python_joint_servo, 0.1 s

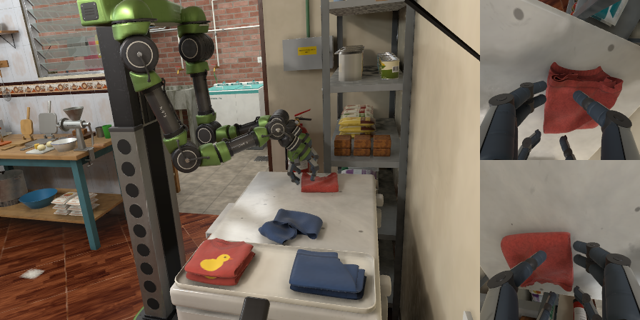R joints -32 10 94 -13 -57 -150, 554 61 56, 11 18 -98, -98 -13 -14, 40, tips 0 -29 145, 12 28 147, -12 28 146. L joints -6 -3 110 -10 -60 -158, 538 181 55, 16 -8 -98, 97 22 14, 40, tips 0 29 145, 12 -28 146, -12 -28 146. Torso joints 687. Base. Camera 790 -1316 598, -32 90 -30, 95 31 -9
right.servo_j([-0.554, 0.175, 1.646, -0.235, -1.000, -2.624])
right.gripper.move(0.040)
right.move_thumb(0.000, -0.029, 0.145)
right.move_index(0.012, 0.028, 0.147)
right.move_middle(-0.012, 0.028, 0.146)
left.servo_j([-0.104, -0.057, 1.923, -0.176, -1.041, -2.761])
left.gripper.move(0.040)
left.move_thumb(0.000, 0.029, 0.145)
left.move_index(0.012, -0.028, 0.146)
left.move_middle(-0.012, -0.028, 0.146)
torso.move(0.687)
base.move(0.000, 0.000, 0.000)

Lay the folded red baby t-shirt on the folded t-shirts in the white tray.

right.servo_j([-0.554, 0.174, 1.637, -0.236, -0.989, -2.621])
right.move_thumb(0.000, -0.030, 0.145)
left.servo_j([-0.108, -0.059, 1.914, -0.181, -1.031, -2.754])
